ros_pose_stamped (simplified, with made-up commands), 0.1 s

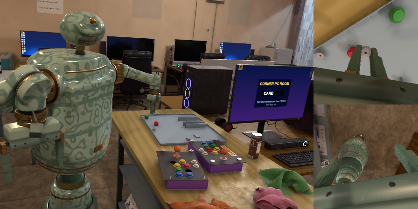R 274 -435 1111, 0 1 -100, -40 -92 -1, 110. L 76 711 928, 0 0 -100, 5 100 0, 18. Base. Camera 765 -868 1463, -37 89 -27, 91 41 7
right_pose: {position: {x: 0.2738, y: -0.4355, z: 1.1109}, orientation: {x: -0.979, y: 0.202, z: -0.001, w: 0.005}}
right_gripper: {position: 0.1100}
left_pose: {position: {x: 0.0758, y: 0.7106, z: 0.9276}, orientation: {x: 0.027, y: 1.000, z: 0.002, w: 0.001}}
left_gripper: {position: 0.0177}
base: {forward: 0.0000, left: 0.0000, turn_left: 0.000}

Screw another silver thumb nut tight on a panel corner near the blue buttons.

right_pose: {position: {x: 0.2741, y: -0.4355, z: 1.1107}, orientation: {x: -0.979, y: 0.202, z: -0.001, w: 0.006}}
left_pose: {position: {x: 0.1018, y: 0.6848, z: 0.9642}, orientation: {x: 0.010, y: 1.000, z: -0.002, w: 0.000}}
left_gripper: {position: 0.0000}
base: {forward: 0.0000, left: -0.0002, turn_left: 0.000}
